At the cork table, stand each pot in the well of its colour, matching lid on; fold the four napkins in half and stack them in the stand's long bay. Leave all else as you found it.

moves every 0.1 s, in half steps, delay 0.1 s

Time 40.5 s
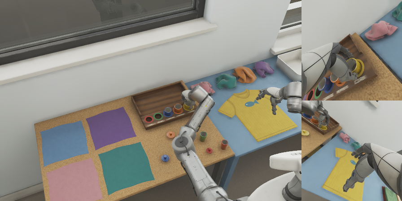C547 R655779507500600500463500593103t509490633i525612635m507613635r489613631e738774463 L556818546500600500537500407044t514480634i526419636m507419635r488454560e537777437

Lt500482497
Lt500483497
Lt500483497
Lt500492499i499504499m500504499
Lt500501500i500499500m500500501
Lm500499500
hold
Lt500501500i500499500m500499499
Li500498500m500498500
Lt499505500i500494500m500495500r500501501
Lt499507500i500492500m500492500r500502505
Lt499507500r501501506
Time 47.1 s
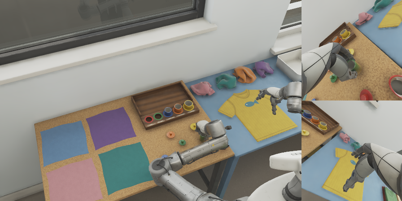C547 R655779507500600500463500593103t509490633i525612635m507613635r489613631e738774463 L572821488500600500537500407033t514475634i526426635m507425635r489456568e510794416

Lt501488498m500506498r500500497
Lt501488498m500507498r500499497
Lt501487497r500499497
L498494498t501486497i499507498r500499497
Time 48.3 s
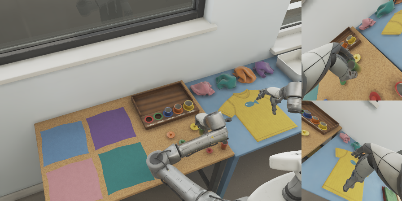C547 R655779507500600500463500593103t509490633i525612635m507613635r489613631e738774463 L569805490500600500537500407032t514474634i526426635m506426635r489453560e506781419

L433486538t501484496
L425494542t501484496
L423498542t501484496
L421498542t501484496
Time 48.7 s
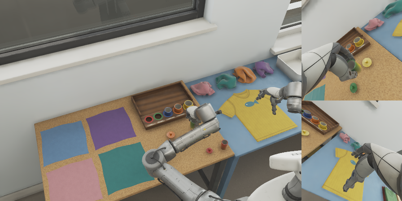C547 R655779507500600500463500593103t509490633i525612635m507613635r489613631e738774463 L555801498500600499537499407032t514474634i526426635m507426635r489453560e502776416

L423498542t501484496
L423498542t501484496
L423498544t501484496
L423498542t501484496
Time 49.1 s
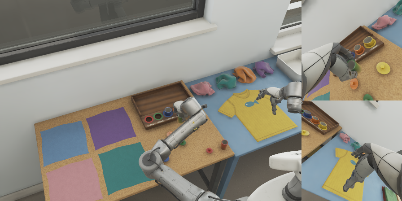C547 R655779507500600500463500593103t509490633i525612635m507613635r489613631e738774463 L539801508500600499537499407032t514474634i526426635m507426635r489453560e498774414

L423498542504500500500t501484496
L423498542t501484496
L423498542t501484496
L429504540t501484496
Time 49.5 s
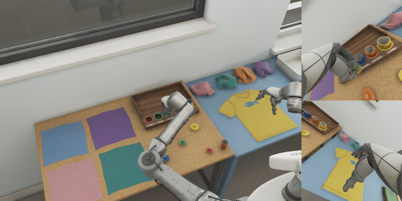C547 R655779507500600500463500593103t509490633i525612635m507613635r489613631e738774463 L522801518500600500537500407032t514474634i526426635m507426635r489453560e498772414

L441516531t501484496
L458528521t501484496
L478540511t501484496
L492540502t501484496
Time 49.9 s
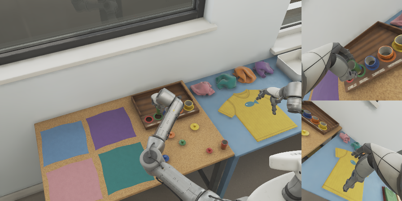C547 R655779507500600500463500593103t509490633i525612635m507613635r489613631e738774463 L509804526500600500537500407032t514474634i526426635m507426635r489453560e500772416

L496530500t501484496
L498516498t501483496
L500506498t501483496
Lt501484496
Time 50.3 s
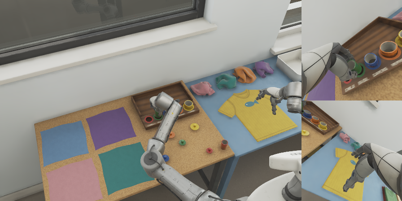C547 R655779507500600500463500593103t509490633i525612635m507613635r489613631e738774462 L508811526500600500537500407032t514474634i526426635m507426635r489453560e501775416

Lt501484496
Lt501484496
Lt501483496
L500502498t501483496
L500506498t501483496
L498508498498500500500t501484496m499507498
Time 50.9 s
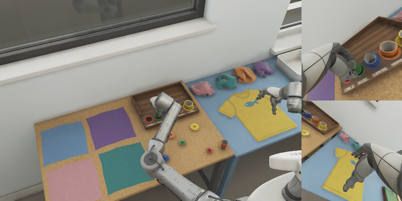C547 R655779507500600500463500593103t509490633i525612635m507613635r489613631e738774462 L508812527500600500537501407032t514474634i526426635m507426635r489453560e501776416

L498508496t501484496
L500506496t501484496
L500508496t501484496
L500508498t501484496
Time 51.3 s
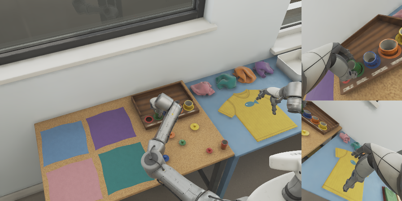C547 R655779507500600500463500593103t509490633i525612635m507613635r489613631e738774463 L508814527500600499537500407032t515474634i526426635m506426635r489453560e501777416

L500508498t501484496
L500508496t501484496
L500510496t501484496
L500508498t501484496
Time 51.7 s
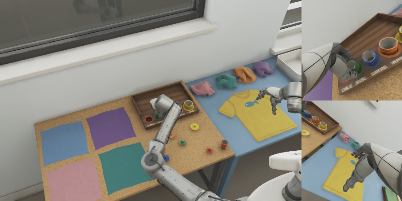C547 R655779507500600500463500593103t509490633i525612635m507613635r489613631e738774463 L508816527500600499537500407032t515474634i526426635m506426635r489453560e501778416

L500508498t501484496
L500508498t501484496
L500506498t501484496
L498504496t501484496
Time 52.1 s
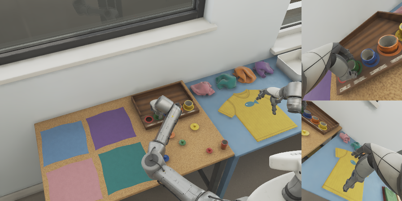C547 R655779507500600500463500593103t509490633i525612635m507613635r489613631e738774463 L508818527500600499537500407032t515474634i526426635m506426635r489453560e502779415

L498506496t501484496
Lt501484496i499509498
Lt501484496
L498498498t501484496
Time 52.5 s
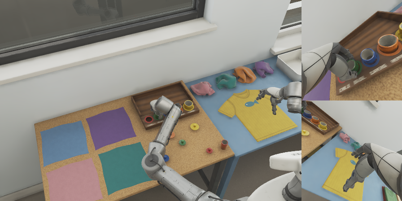C547 R655779507500600500463500593103t509490633i525612635m507613635r489613631e738774463 L508819527500600500537500407032t515474634i526426635m506426635r489453560e502780415

Lt501484496
Lt501484496m501507498
L500500496t501484496
Lt501484496
Lt501484496
Lt500491498i499505499m500504499
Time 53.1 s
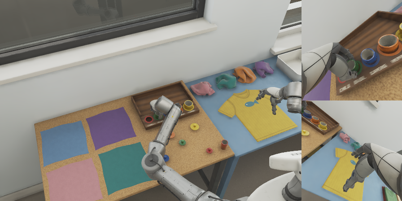C547 R655779507500600500463500593103t509490633i525612635m507613635r489613631e738774463 L508819527500600500537500407033t514475634i526425635m507425635r489453560e502779415

Lt500499500i500501500m500501500
Lt500501500i500499500m500499500
hold
Lt500501500i500499500m500499500
Li500499500m500499500
Lt499504500i500495500m500495500
Lt499508500i499491500m500491500r500502505
Lr500503507
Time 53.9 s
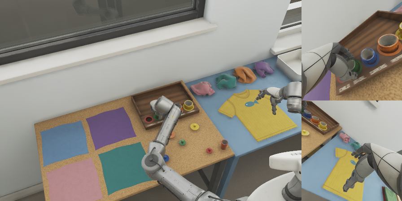C547 R655779507500600500463500593103t509490633i525612635m507613635r489613631e738774463 L508819527500600499537500407041t514478634i526421636m507421635r489453560e502780415

Lt499504500r500503507
Lr500501505
Li500499500r500500504
Lr500500503
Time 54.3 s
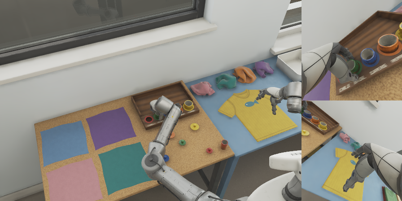C547 R655779507500600500463500593103t509490633i525612635m507613635r489613631e738774463 L508819527500600499537500407053t513484634i525415636m507414635r489456569e502780415

hold
hold
L500490498t500502500i500497500m499497500
L500478498
L500464496i500498500
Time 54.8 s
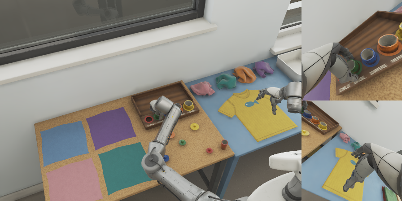C547 R655779507500600500463500593103t509490633i525612635m507613635r489613631e738774463 L508818527500600499537500407054t513485634i526414636m507414635r489456571e502779415

L500454496
L506448492502500498500
L518448488
L537462475
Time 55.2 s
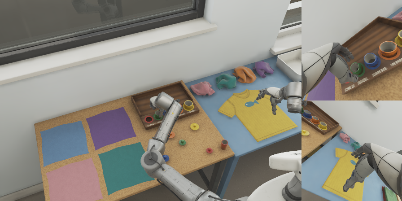C547 R655779507500600500463500593103t509490633i525612635m507613635r489613631e738774463 L509809526500600500537500407058t513486634i526412636m506412635r489456571e501775416

L555480465
L567492460
L573498458e498508496
L575500454
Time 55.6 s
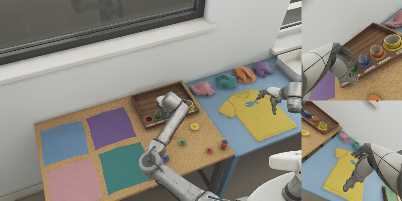C547 R655779507500600500463500593103t509490633i525612635m507613635r489613631e738774462 L520804520500600501537501407058t513486634i526412636m506411635r489456571e499776414

L573500454
L575502454
L575502456
L575502456
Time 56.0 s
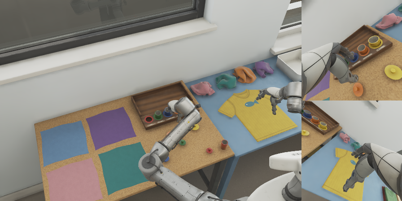C547 R655779507500600500463500593103t509490633i525612635m507613635r489613631e738774463 L536804510500600501537501407058t513486634i526412636m506411635r489456571e499778413

L575502454
L575502454
L575500456e522504519
L575500456498502500500
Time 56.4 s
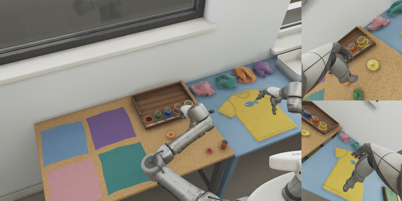C547 R655779507500600500463500593103t509490633i525612635m507613635r489613631e738774463 L552804501500600501537501407058t513486634i526412636m506411635r489456571e502782415

L575500454
L575502454e529504523
L575500456e525478527
L575500456e521458530
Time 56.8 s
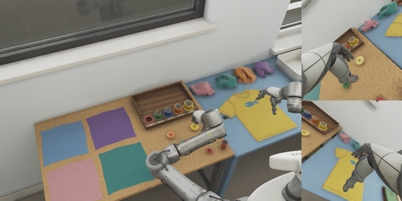C547 R655779507500600500463500593103t509490633i525612635m507613635r489613631e738774463 L568805492500600501537501407058t513486634i526412636m506411635r489456571e507783419

L575498454e521444532
L575498454e527440533
L573500456e531438533
L567504458e535442531
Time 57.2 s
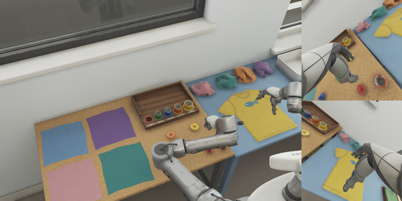C547 R655779507500600500463500593103t509490633i525612635m507613635r489613631e738774463 L584805482500600501537501407058t513486634i526412636m506411635r489456571e512772426

L559510463e535448527
L543522473e526460519
L526530481e520472514
L514526488e512480508
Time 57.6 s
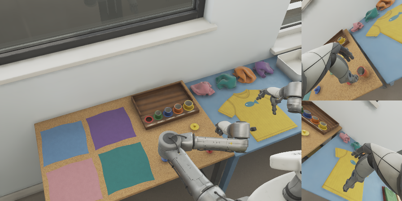C547 R655779507500600500463500593103t509490633i525612635m507613635r489613631e738774463 L597808475500600501537501407058t513486634i526412636m506411635r489456571e519761432

L506518492e508486506
L502508494e502494502
L500502496
hold
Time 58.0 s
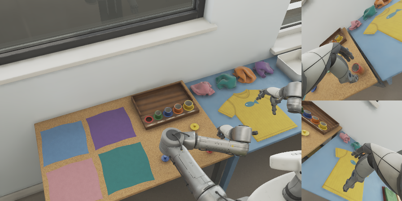C547 R655780507500600500463500593103t509490633i525612635m507613635r489613631e738774463 L599813473500600501537501407058t513486634i526412636m506411635r489456571e521757433

hold
L498502498t500498500i500502500m500502500
L500508498i500501500m500501500
L500516498t500493500i500503500m500503500r500500499
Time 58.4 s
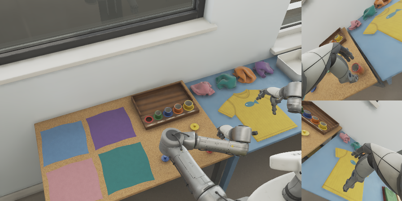C547 R655779507500600500463500593103t509490633i525612635m507613635r489613631e738774463 L599813473500600500537500407056t513485634i526413636m506412635r489456571e521758433

L500522498t500499500i500501500m500501500r500500501
L500524500500498500500t500498500i500502500m500502500r500500501
L500524500t500501500
L500518498t500501500
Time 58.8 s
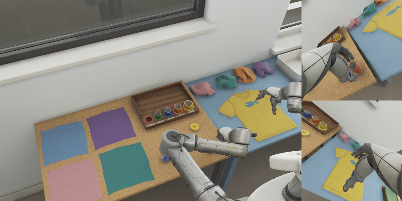C547 R655779507500600500463500593103t509490633i525612635m507613635r489613631e738774463 L599818474500600500537500407051t513482634i526415636m506414635r489456572e521761433

L500512498
hold
hold
hold
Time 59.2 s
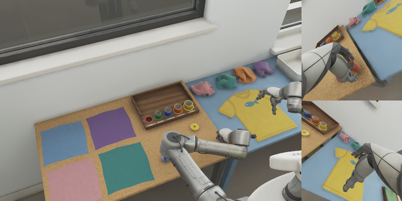C547 R655779507500600500463500593103t509490633i525612635m507613635r489613631e738774463 L600821474500600500537500407052t513483634i526415636m506415635r489456572e522763433

Lt500497500i500504500m500503500
Lt501494500i500507500m500507500
Lt502491500i500510500m500510500
Lt502489500i500510500m500511500
Lt502490500i500506500m500505500
